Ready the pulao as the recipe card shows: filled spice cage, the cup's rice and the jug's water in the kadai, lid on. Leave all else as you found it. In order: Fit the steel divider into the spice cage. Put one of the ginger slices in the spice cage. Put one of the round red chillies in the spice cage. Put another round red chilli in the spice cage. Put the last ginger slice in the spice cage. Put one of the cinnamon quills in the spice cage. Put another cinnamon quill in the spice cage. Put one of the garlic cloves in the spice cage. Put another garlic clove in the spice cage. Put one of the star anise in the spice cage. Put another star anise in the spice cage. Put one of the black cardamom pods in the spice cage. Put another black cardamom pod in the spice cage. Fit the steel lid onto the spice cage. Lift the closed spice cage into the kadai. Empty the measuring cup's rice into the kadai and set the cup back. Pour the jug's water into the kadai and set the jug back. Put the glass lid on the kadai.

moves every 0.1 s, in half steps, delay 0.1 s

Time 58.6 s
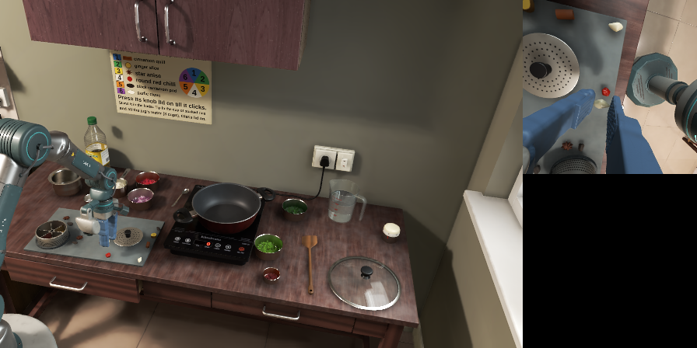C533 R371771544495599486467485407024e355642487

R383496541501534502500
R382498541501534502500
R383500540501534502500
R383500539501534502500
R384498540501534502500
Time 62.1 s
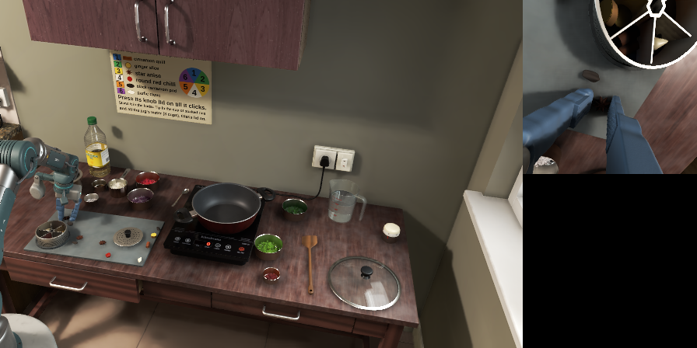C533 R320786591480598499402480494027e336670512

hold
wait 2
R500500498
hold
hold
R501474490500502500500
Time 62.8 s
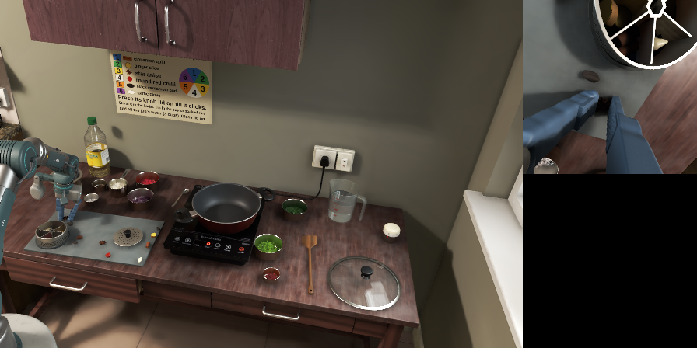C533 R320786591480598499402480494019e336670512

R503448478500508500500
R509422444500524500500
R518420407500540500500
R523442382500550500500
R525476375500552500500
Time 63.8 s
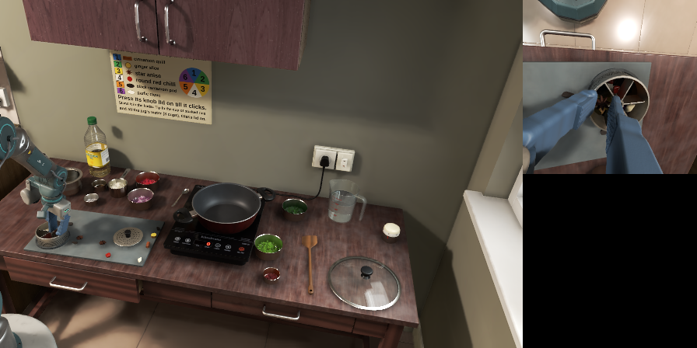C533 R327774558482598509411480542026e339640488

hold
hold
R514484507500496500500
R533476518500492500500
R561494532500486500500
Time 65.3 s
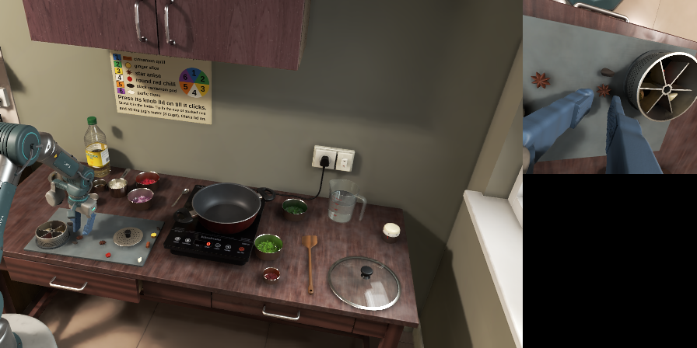C533 R344780567481598506406480529026e348649496

R495524489
R499520496
R499512498
hold
R499500498502500499492
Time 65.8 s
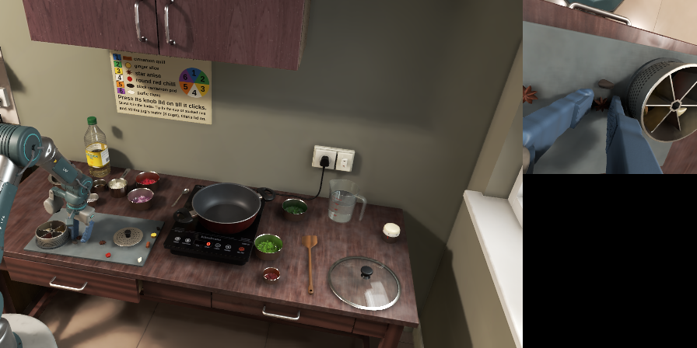C533 R342786564481598505406480529026e348651498

hold
hold
hold
hold
hold
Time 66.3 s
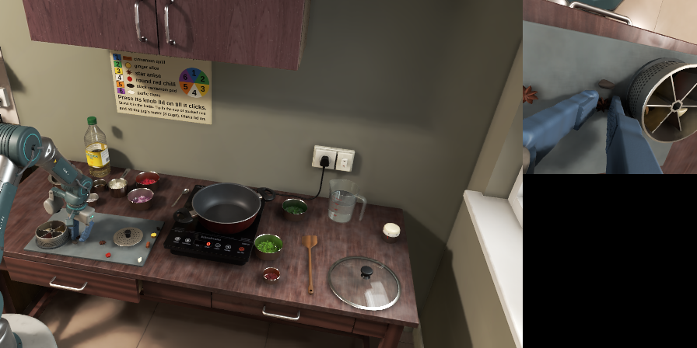C533 R343786564481598506406480528019e348651498

R499480498
R498458499
R493430496
R482420489500498500500
R453438476500494500500
R428470467498492501500
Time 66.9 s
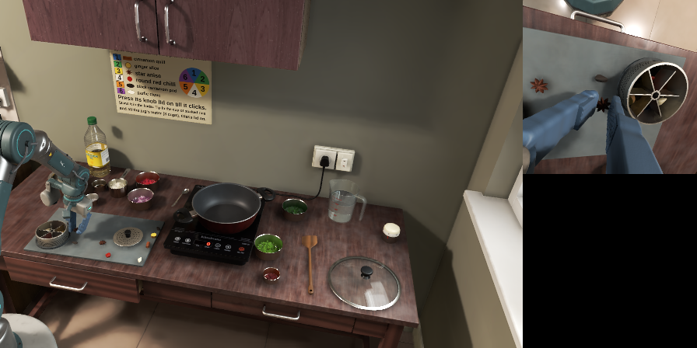C533 R340773563481598506406480528019e345642490

R426502467498492501500
R446516475500494500507
R474514486
R490504494
hold
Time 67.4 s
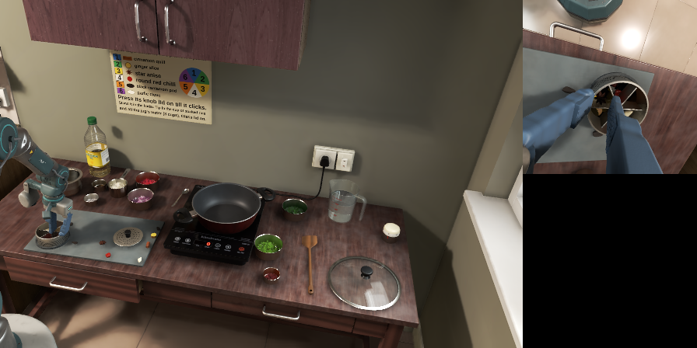C533 R327774557481598505405481523026e339641489

hold
hold
R500480527
R504470559500500498503
R505484598499498496500
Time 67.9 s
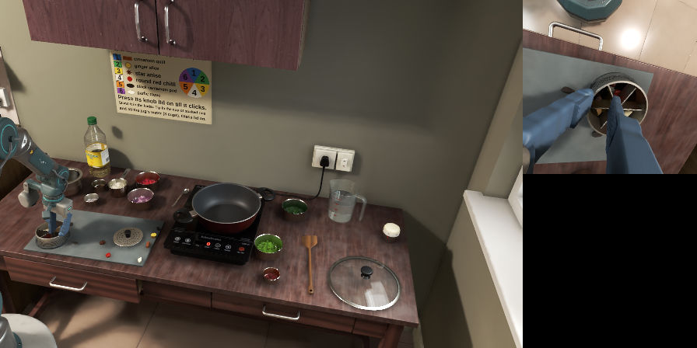C533 R327772561481598505405480523026e339642490

R505514618499498494500
R505542610499498494500
R504552581
R501536541
R501512512
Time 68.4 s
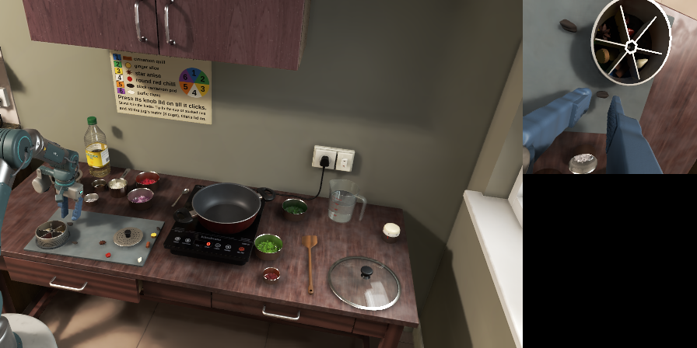C533 R328779586484599502404484522029e339661506

hold
hold
R493508485502496500500
R488520476502492498500
R489526478
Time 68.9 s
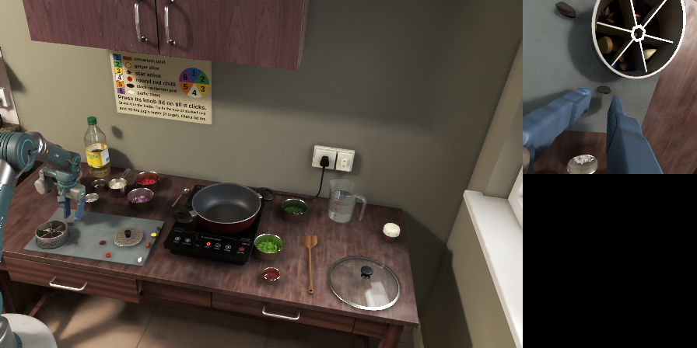C533 R328780585484599503404484521029e339660506

R494524489500498500500
R499520496
R502512498
hold
hold
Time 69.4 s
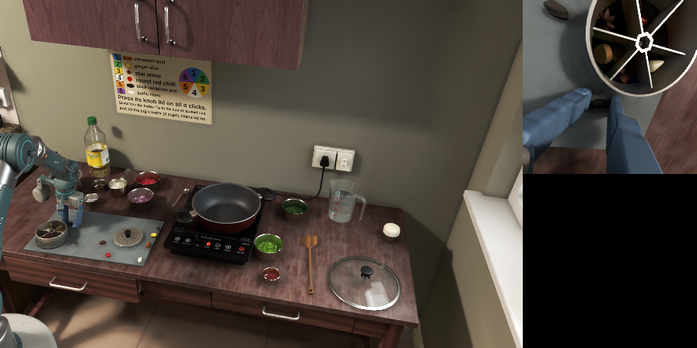C533 R327786583485599503403484518029e338662507

R500498498500500500493
hold
hold
hold
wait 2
R499480496
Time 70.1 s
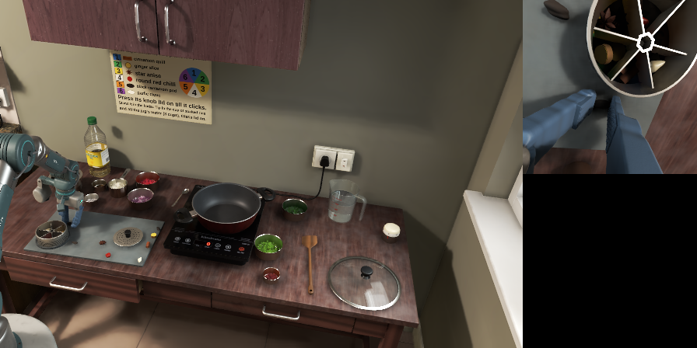C533 R327786583485599503403484518023e338662507

R499458496
R497432492
R489422484500502500500
R472438458500508500500
R457466433500514500500
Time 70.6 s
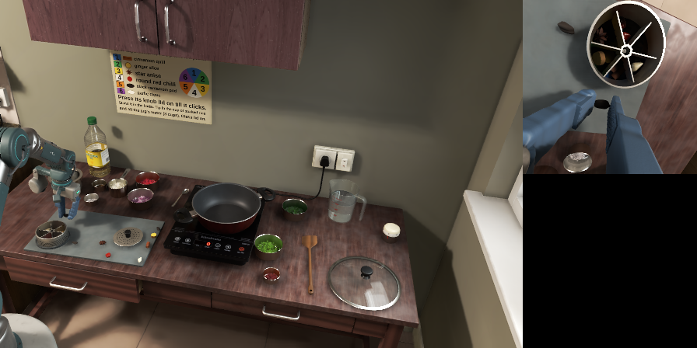C533 R325772579485599504403484521023e337652500

R445488413500518500500
R442496411500518500500
R453508426498514501500
R467518449498510501507
R485516473
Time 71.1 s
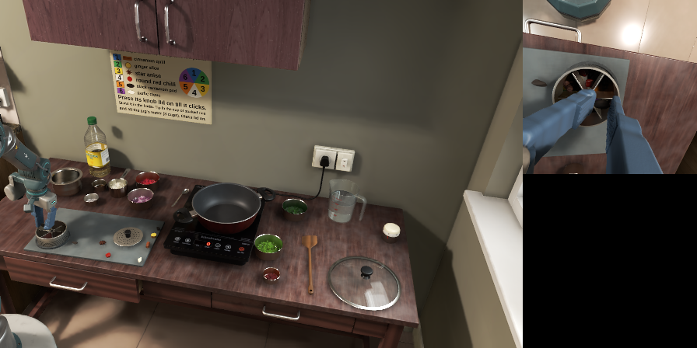C533 R313773560485599506407484533023e331642490

R494504489500502500500
hold
hold
hold
R527484499
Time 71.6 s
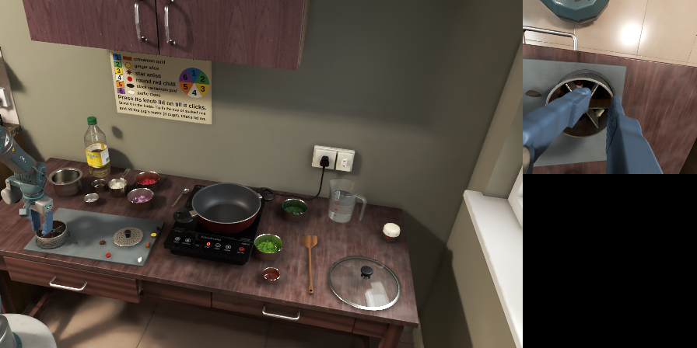C533 R312774559486599506407484534030e330642489

R557470498500498500500
R596472499500496500500
R616490499500494500500
R616512500
R597526499500496500500
